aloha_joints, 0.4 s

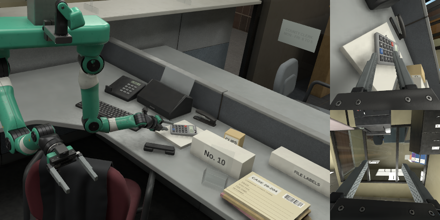R joints -10 42 90 -1 -51 7, 655 -88 366, 97 16 -16, -14 98 12, 80. L joints 80 -3 99 -37 -38 -70, -10 665 66, -23 88 -41, 26 46 85, 36. Torso joints 202. Base. Camera 1569 -453 1111, -74 51 -44, 51 85 12
[1.394, -0.054, 1.731, -0.652, -0.672, -1.224, 0.45, -0.172, 0.727, 1.572, -0.010, -0.888, 0.130, 1.00, 0.202, 0.000, 0.000, 0.000]

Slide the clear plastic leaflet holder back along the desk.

[1.397, -0.082, 1.796, -0.624, -0.699, -1.261, 0.45, -0.172, 0.727, 1.572, -0.010, -0.888, 0.130, 1.00, 0.202, 0.000, 0.000, 0.000]
